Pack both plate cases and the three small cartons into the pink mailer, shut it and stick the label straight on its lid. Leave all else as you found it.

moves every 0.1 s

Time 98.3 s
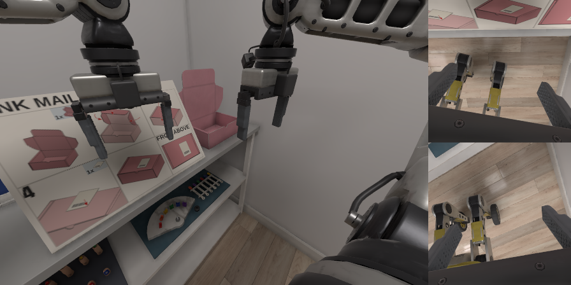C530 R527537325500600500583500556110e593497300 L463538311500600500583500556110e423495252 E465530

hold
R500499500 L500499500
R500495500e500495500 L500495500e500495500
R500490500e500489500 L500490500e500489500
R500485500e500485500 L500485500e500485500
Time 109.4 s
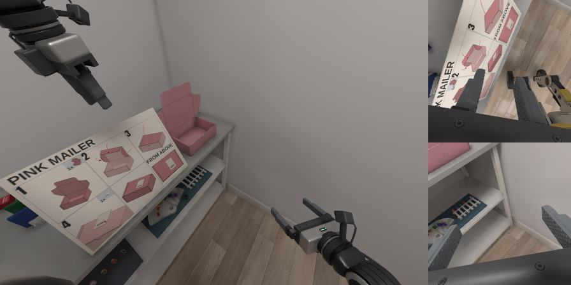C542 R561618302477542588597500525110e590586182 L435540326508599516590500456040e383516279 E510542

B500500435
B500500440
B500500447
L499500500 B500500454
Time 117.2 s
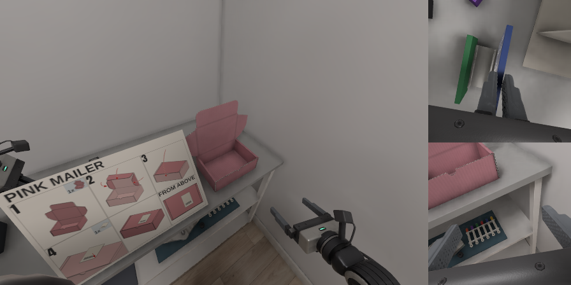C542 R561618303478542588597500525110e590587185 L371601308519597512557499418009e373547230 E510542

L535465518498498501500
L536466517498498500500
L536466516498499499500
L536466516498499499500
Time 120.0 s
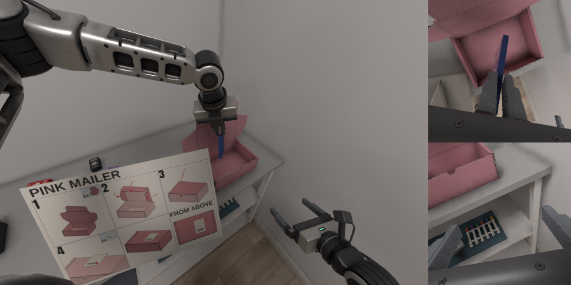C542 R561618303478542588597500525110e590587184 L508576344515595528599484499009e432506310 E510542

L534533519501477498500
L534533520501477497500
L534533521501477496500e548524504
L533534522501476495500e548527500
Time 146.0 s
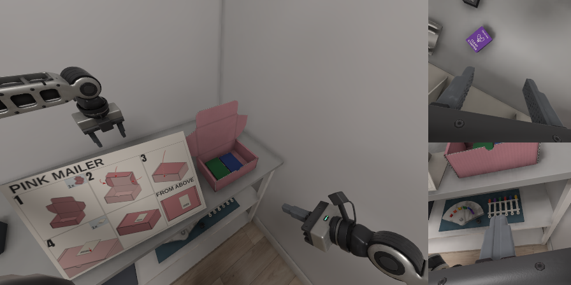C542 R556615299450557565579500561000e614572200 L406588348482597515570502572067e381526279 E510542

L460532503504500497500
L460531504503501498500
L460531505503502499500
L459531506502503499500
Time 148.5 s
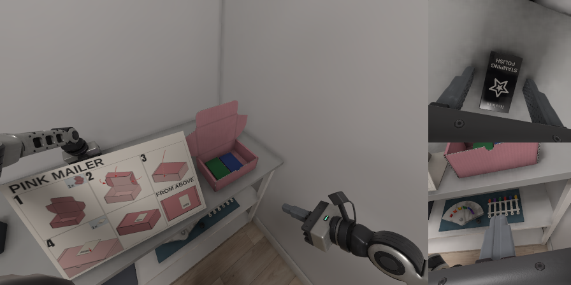C542 R556615299450557565579500561000e614572200 L359635360486597519579500561067e391547290 E510542

L500500500500500500460
L500501500500500500460
L500500500500500500460
L500500500500500500490
L500500500500500500490
L499500500500500500490
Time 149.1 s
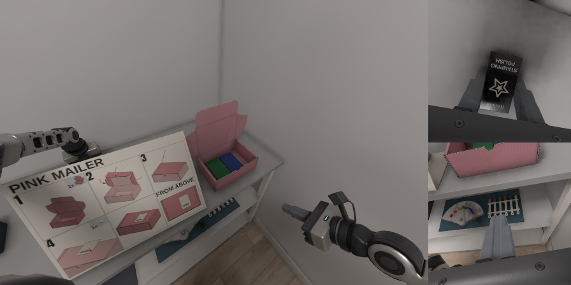C542 R556615299450557565579500561000e614572200 L359635360486597520580500561037e391547290 E510542

hold
hold
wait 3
L502484500
L505468500
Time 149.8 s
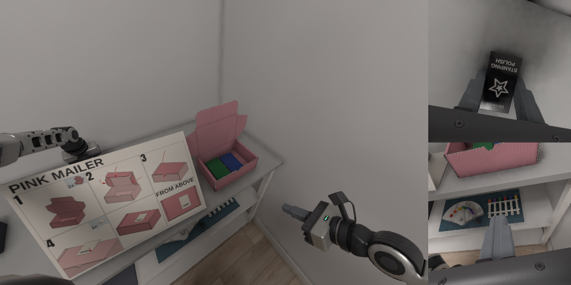C542 R556615299450557565579500561000e614572199 L360632360486597520580500561037e390545289 E510542

L515461499e484470486
L528461500499501500500
L535462500
L537463500
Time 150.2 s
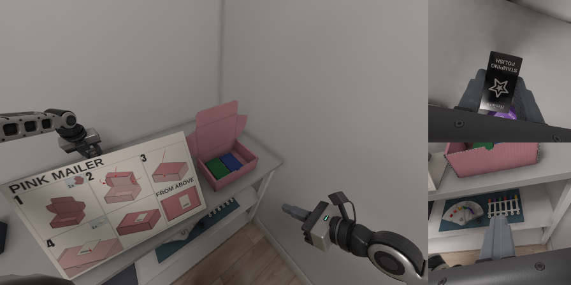C542 R556615299450557565579500561000e614572200 L370615360485597519580500560037e383534283 E510542

L537464500500501500500
L538464500
L539465499
L540466498499501500500
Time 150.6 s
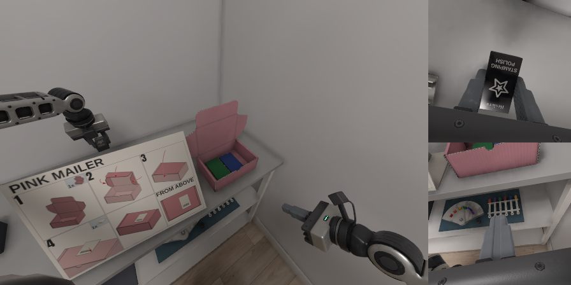C542 R556615300450557565579500561000e614572200 L387599359485597520581500559037e381529279 E510542

L540467498e504487505
L541467498
L542468497500501500500
L542469497
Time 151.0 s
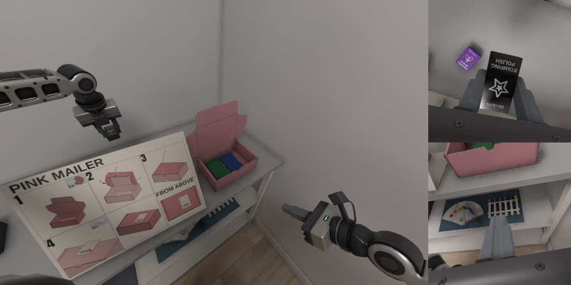C542 R556615300450557565579500561000e614572200 L405584358485597520581501558037e383524282 E510542

L542470497
L543471496
L544472496500501499500e514484514
L545473495e517482515
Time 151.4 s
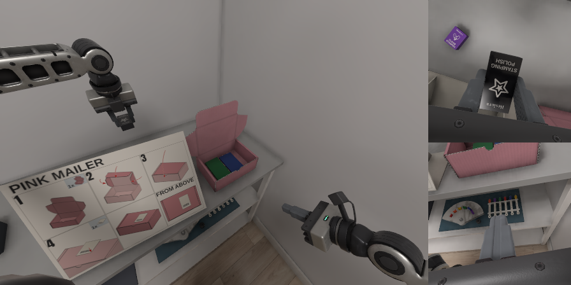C542 R556615299450557565579500561000e614572200 L425571356486597520582500557037e389518288 E510542

L545474494e519483516
L546475494e522483517
L546477495500501500500e525484518
L547479494e527484517
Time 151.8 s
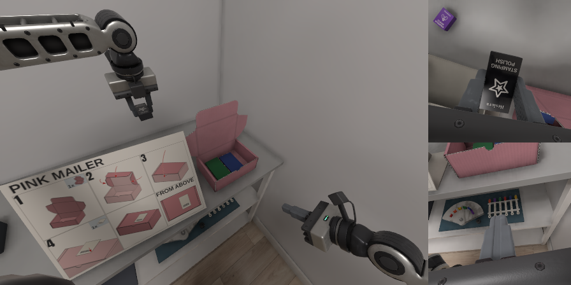C542 R556615299450557565579500561000e614572200 L445560353486597520582500557037e398511295 E510542

L548481494e529484516
L549484494e532485516
L551490493500501500500e535488516
L551495493e537491515
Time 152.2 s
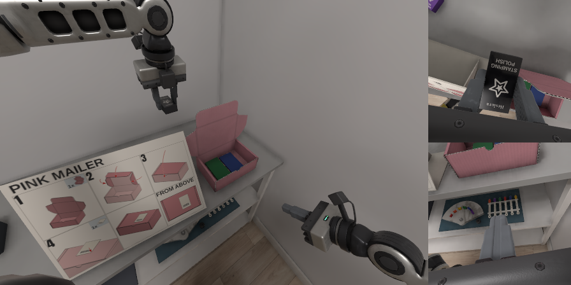C542 R556615300450557565579500561000e614572200 L467553350486597520583501556037e413504302 E510542

L551504493e537495514
L549512494500501499500e537500514
L543524495e533506513
L536534496
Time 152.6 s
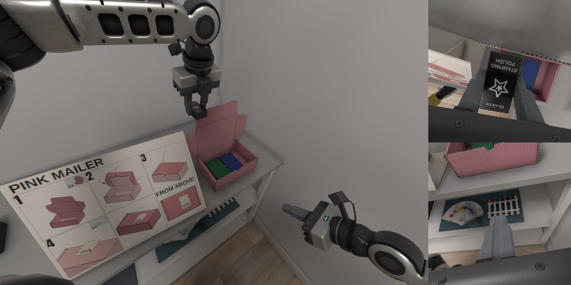C542 R556615300450557565579500561000e614572200 L488558347486597520583501555037e429504308 E510542

L529542497
L522547498500501500500
L516549499
L512550500500501499500e513521507
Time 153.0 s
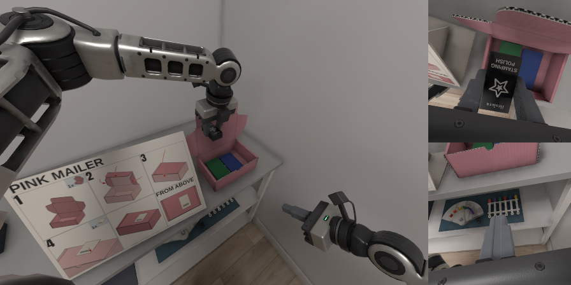C542 R556615299450557565579500561000e614572200 L498576346486597520584501555037e439513313 E510542

L509551501
L507552501
L506552501
L505547501
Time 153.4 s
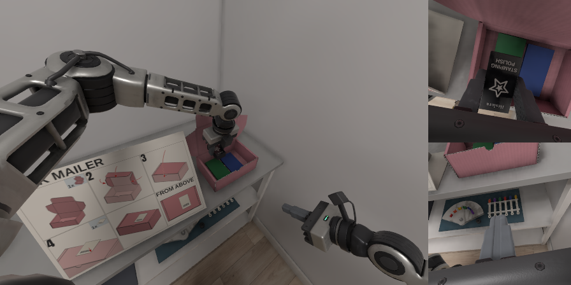C542 R556615299450557565579500561000e614572200 L503602347487597520584501554037e445525316 E510542

L503529501e508514501
L500509500
hold
hold
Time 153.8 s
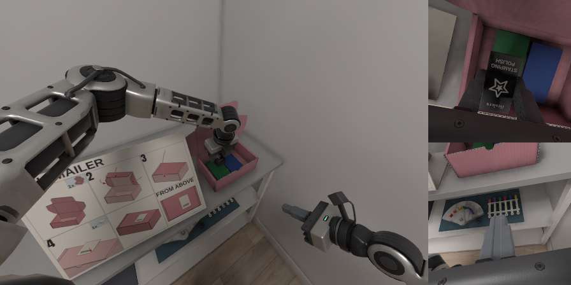C542 R556615299450557565579500561000e614572200 L503610347487597520584500554037e446529316 E510542

L500514501
L499530502
L499535502
L499532502
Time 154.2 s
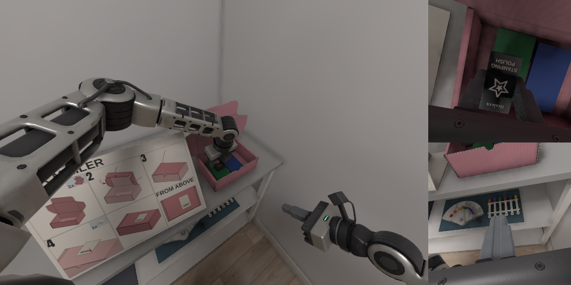C542 R556615299450557565579500561000e614572200 L503620348487597520584500554037e448536316 E510542

L499527501
L500522501e507512499
L500516500e505507499
L500510499500501500513
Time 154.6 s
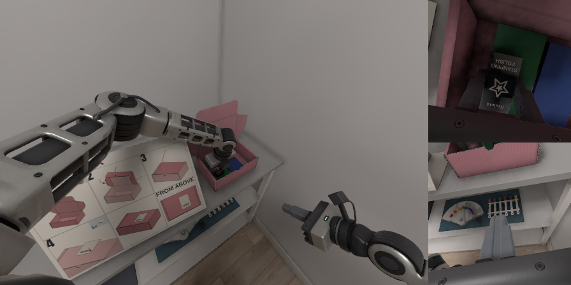C542 R556615299450557565579500561000e614572200 L503630348487597520584500554037e451541315 E510542

hold
L500501500
hold
hold
hold
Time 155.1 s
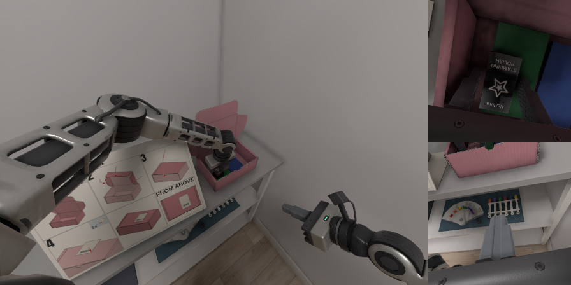C542 R556615299450557565579500561000e614572200 L503631348487597520585500553050e451542315 E510542

L500478500
L499455501
Re499500500 L498447502499501499500e486467502
L497449503498502499500e486469500
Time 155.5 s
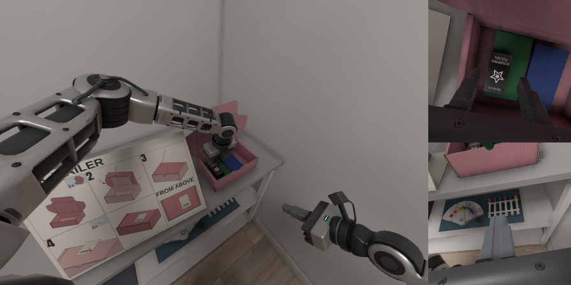C542 R556615300450557565579500561000e614572200 L502613349488597520585500552050e447533316 E510542

L496449505498502499500e488472499
L494449505498502499500
L493449504498502499500
L492450504497502499500
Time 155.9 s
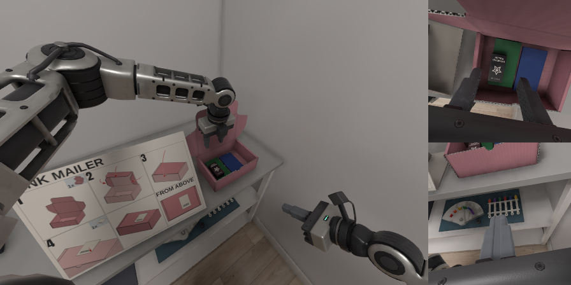C542 R556615300450557565579500561000e614572200 L500593350490598518587499550050e440521315 E510542

L490451504497502499500
L486452505497502499500e487477493
L481454505497503499500
L475457505497503499500
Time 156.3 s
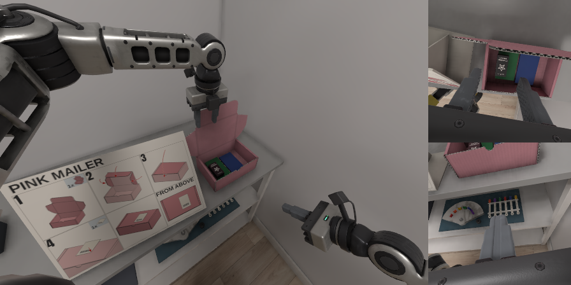C542 R556615300450557565579500561000e614572200 L494571352493599514589500546050e433511312 E510542

L467465505497502498500
L460474505497502498500
L454487504497502498500e466498488
L451498504497502498500e464502486
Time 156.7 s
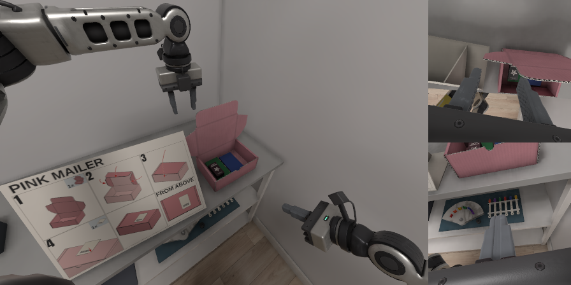C542 R556615299450557565579500561000e614572200 L474559355497600509590499543050e420509307 E510542

L450507502498502499500
L451513501498502499500
L452518501498502499500
L453520501498501499500
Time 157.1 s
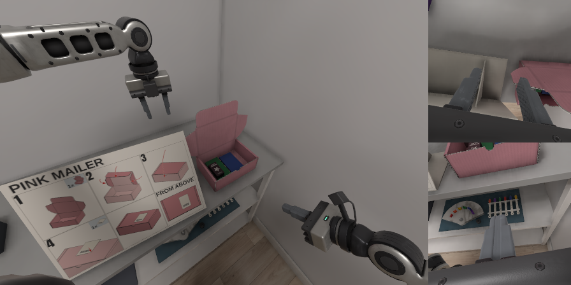C542 R556615299450557565579500561000e614572200 L452565355499600506592498540050e404514301 E510542

L454522500499502499500
L455524499499502500500e476511482
L456526498499502500500
L457527497499502499500
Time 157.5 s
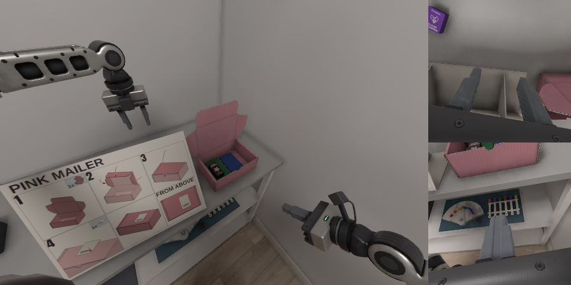C542 R556615299450557565579500561000e614572200 L432577355501600504593498537050e393520293 E510542

L458529496499503500500
L459530496499503500500
L460532494499503500500
L461533493499504500500
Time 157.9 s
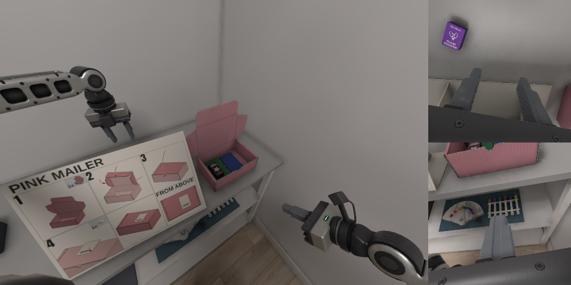C542 R556615299450557565579500561000e614572200 L413591353502600502595498532050e386527286 E510542

L463534492499504501500
L465536491499504501500
L466537490499504500500e495508491
L467537489499504500524e495506493
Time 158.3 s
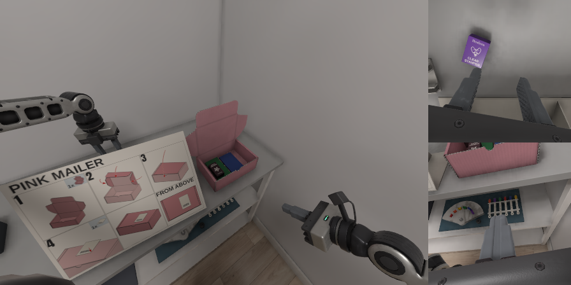C542 R556615299450557565579500561000e614572200 L398607349501600500597499526050e382531281 E510542

L468538489500504501500
L471536490500504501500
L482522493
L494506498
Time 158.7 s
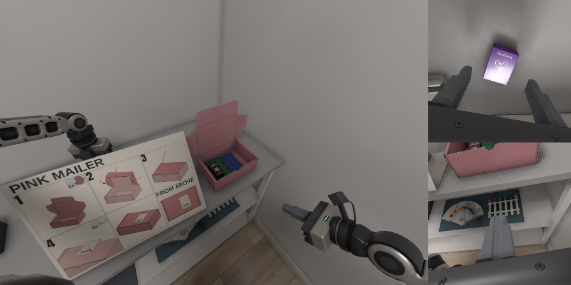C542 R556615299450557565579500561000e614572199 L388619345501600500598499522074e381535279 E510542

hold
hold
hold
hold
L501514500500505500500
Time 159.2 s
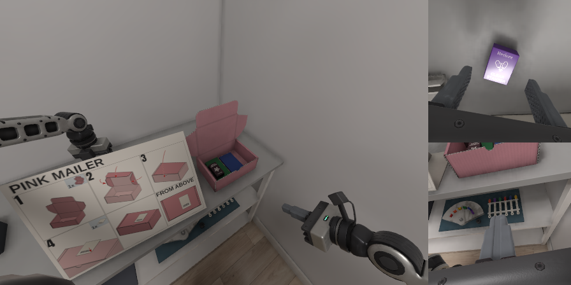C542 R556615300450557565579500561000e614572200 L388620345500600500598500521074e381535279 E510542

L501527500500509500500
L501528501500507500500
L501522501500504500500
L500516500
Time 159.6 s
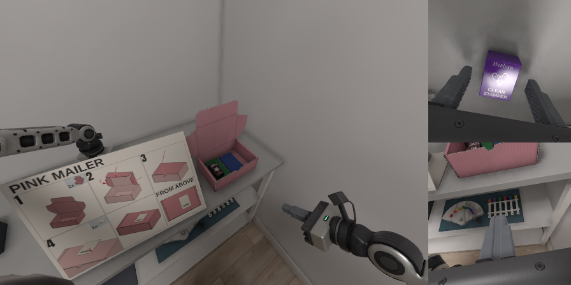C542 R556615299450557565579500561000e614572200 L388631345501600500599500511074e384539283 E510542

L500511500
L500506500
hold
hold
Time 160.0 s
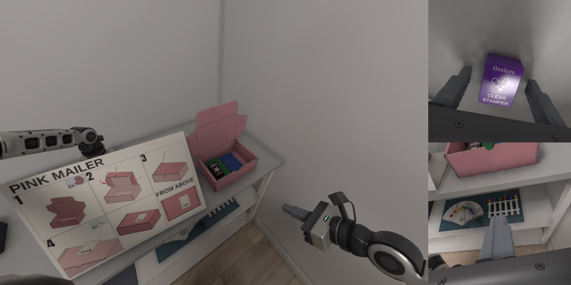C542 R556615299450557565579500561000e614572200 L388633345500600500599500512074e385540284 E510542

L500500500500500500460
L500500500500500500460
L500500500500500500460
L500500500500500500490
L500500500500500500490
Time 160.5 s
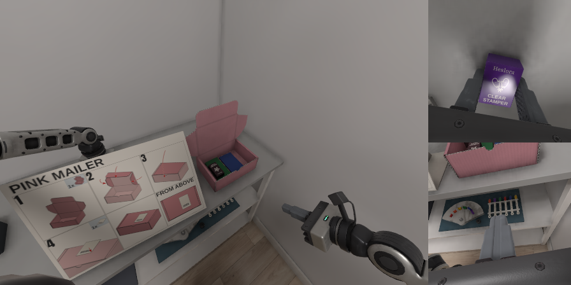C542 R556615299450557565579500561000e614572200 L388633345500600500599500512041e385540284 E510542

L500500500500500500490
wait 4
L501484500
L504467501
L517461504e495484495
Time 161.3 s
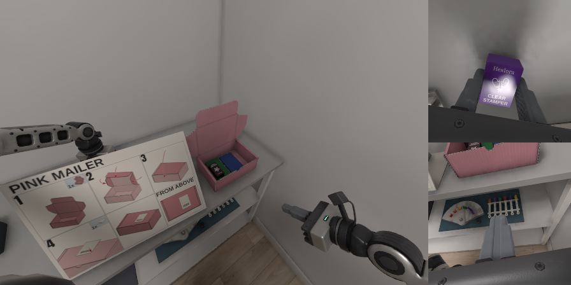C542 R556615299450557565579500561000e614572199 L389626345500600500599499512041e383537282 E510542

L531463507500499500500
L537464509
L537464509499498499500
L537463509499497499500
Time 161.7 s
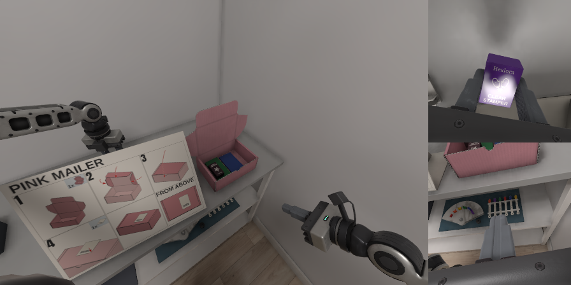C542 R556615300450557565579500561000e614572200 L404610349501600500599499514041e384532283 E510542

L537462509499496500500
L536462509498495501500e513485516
L536462509498495500500
L536461508498494500500
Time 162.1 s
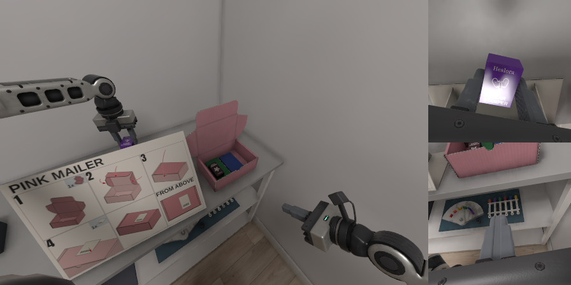C542 R556615300450557565579500561000e614572199 L420592353500600498598500520041e389526289 E510542

L536461506498493500500
L536462505498493500500
L537462504498493500500
L539463502498493500500e523482516
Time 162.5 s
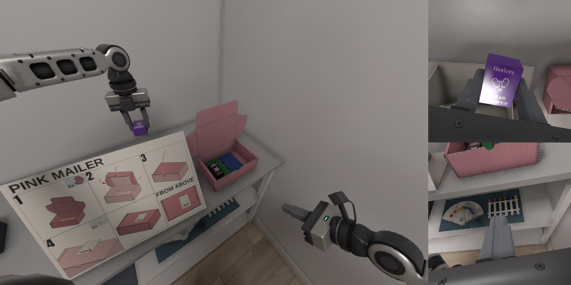C542 R556615299450557565579500561000e614572199 L436575355500600495595501531041e397520297 E510542

L540464500498493499500e524479514
L541466499499493499500
L542468498499493498500
L544471496499494498500
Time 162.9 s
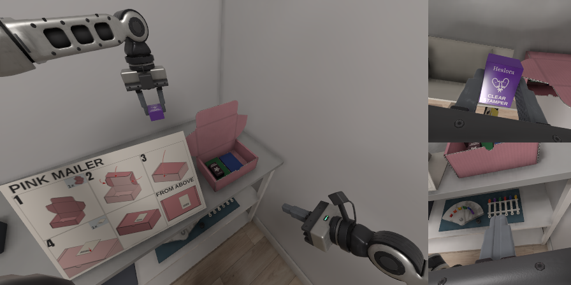C542 R556615299450557565579500561000e614572200 L455559354503600493591500541041e408512302 E510542

L547475494500494498500
L550482493501494497500
L551491493501495497500e527490508
L550505494501495498500e528494509
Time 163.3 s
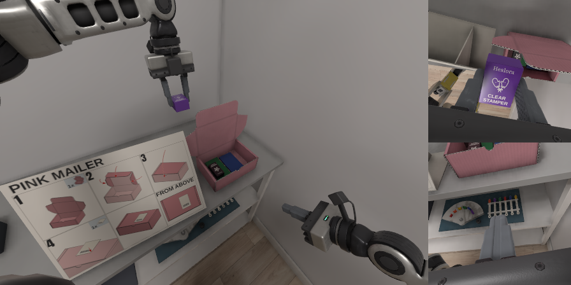C542 R556615300450557565579500561000e614572200 L477551351506600494587497549041e420507307 E510542

L549517496502496499500e528502510
L543528498502498499500e527508511
L537536501502498500500
L532542503
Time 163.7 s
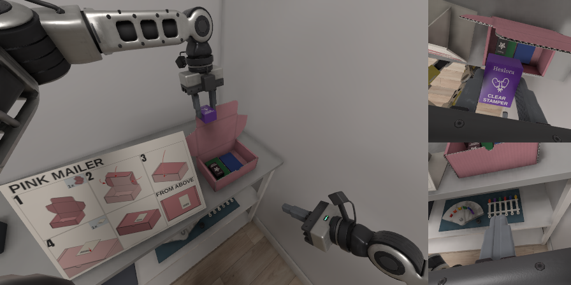C542 R556615300450557565579500561000e614572200 L496563350507600497584496553041e433510311 E510542

L528545505501499501500
L524547506501500502500
L521548506502500502500e526521506
L519549507502500502500
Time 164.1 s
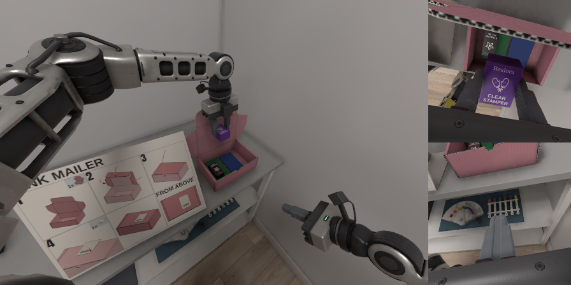C542 R556615299450557565579500561000e614572199 L508584352504600498584497554041e445520315 E510542

L518549508501500502500
L517550509501500502500
L516546509501500503500
L509528505
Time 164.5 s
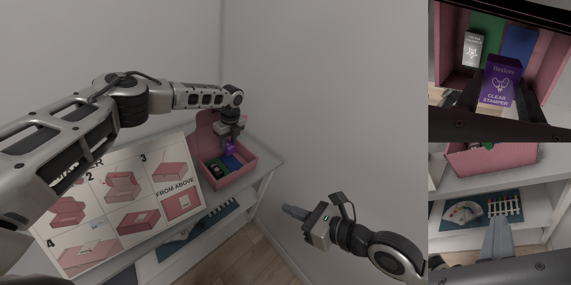C542 R556615299450557565579500561000e614572199 L514603355501600499584500554041e459533315 E510542

hold
L499499501
hold
L500502500
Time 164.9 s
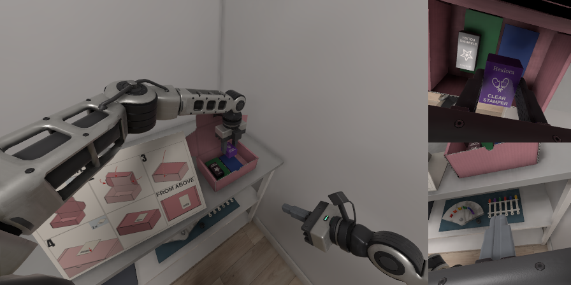C542 R556615299450557565579500561000e614572199 L516608356500600500584500554041e460535314 E510542

L500515500
L500529500e507513497
L501534500501500500500
L501532500
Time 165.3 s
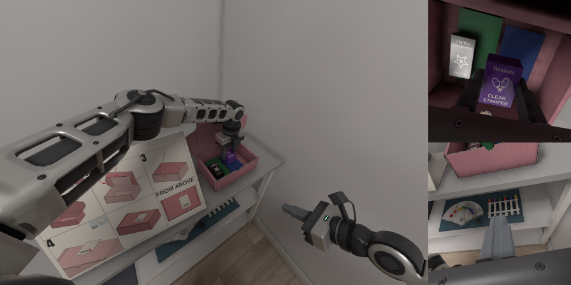C542 R556615299450557565579500561000e614572199 L516618356500600500584500554041e463540313 E510542

L500528500
L500522500
L500515500
L500510500500500500515
